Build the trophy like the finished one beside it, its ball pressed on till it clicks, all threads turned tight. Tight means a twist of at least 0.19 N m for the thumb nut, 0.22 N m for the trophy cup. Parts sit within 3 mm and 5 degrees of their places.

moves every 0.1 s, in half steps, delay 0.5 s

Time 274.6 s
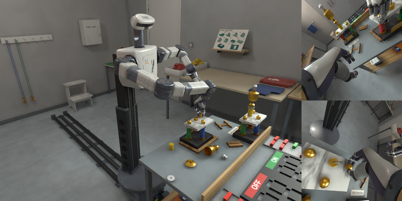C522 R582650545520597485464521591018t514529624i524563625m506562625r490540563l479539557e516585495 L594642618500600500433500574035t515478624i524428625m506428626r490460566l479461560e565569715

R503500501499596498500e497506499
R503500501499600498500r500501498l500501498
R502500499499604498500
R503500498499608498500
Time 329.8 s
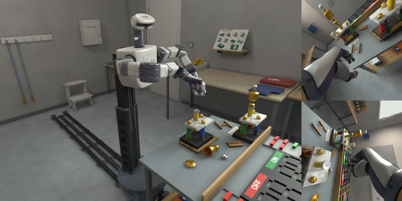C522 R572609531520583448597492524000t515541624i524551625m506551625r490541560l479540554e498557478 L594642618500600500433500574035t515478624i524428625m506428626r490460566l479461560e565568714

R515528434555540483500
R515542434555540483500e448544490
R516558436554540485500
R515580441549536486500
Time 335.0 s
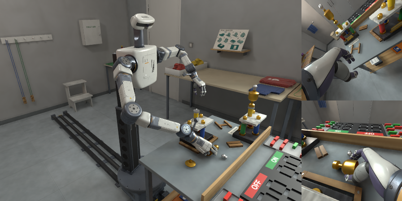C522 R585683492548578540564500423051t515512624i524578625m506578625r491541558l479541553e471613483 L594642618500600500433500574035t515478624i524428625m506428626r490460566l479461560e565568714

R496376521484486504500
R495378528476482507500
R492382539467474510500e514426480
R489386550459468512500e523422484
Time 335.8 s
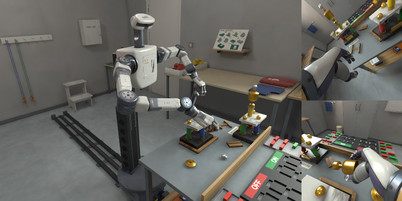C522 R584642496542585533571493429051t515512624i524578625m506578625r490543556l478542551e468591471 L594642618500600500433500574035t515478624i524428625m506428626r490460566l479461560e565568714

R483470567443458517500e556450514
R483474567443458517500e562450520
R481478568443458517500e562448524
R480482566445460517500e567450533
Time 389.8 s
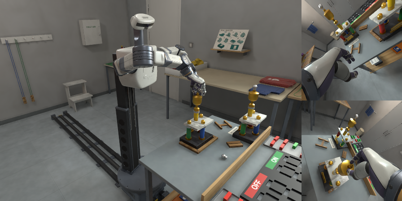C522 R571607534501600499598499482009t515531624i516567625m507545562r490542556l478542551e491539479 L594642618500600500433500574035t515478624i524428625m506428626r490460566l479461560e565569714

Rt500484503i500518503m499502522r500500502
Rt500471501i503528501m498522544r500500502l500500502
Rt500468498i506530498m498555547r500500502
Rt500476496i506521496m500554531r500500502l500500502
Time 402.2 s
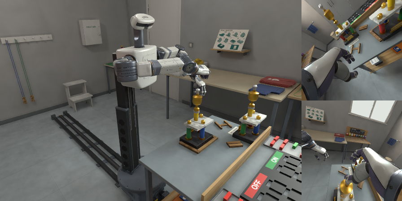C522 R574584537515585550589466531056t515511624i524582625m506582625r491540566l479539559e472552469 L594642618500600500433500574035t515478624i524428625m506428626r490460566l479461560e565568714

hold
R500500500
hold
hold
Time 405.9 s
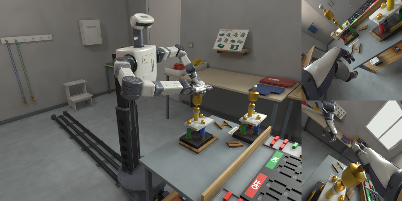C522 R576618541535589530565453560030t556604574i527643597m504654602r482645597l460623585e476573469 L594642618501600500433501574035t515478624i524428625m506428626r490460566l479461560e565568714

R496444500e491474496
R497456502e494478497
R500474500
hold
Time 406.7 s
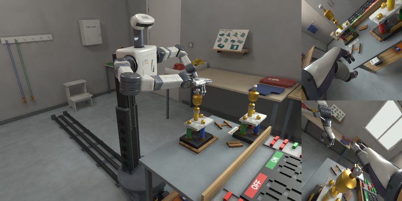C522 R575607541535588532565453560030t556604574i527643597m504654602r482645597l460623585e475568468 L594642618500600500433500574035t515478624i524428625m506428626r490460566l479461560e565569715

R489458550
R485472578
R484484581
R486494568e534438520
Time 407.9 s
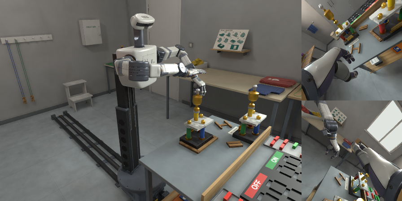C522 R570599565534588532565453560030t556604574i527643597m504654602r482645597l460623585e485554473 L594642618500600500432500574035t515478624i524428625m506428626r490460566l479461560e565568714

hold
hold
hold
hold
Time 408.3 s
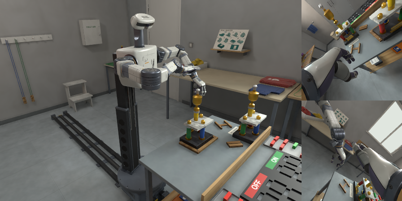C522 R565597586534588532565453560030t556604574i527643597m504654602r482645597l460623585e499566479 L594642618500600500432500574035t515478624i524428625m506428626r490460566l479461560e565568714

hold
R500500500
hold
hold
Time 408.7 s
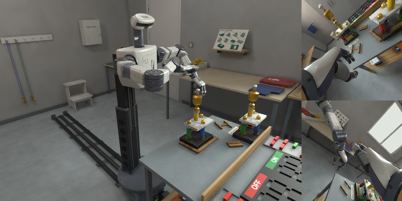C522 R564597589535588532565453560030t556604574i527643597m504654602r482645597l460623585e503568481 L594642618500600500433500574035t515478624i524428625m506428626r490460566l479461560e565568714

hold
hold
hold
hold
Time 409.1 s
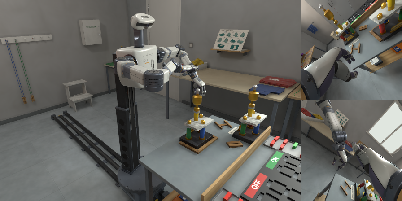C522 R564597589535588532565453560030t556604574i527643597m504654602r482645597l460623585e503568481 L594642618500600500433500574035t515478624i524428625m506428626r490460566l479461560e565568714

hold
hold
hold
hold
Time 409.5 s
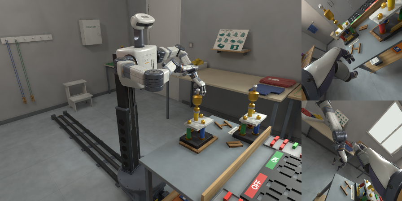C522 R564597589535588532565453560030t556604574i527643597m504654602r482645597l460623585e503568481 L594642618500600500433500574035t515478624i524428625m506428626r490460566l479461560e565568714

done
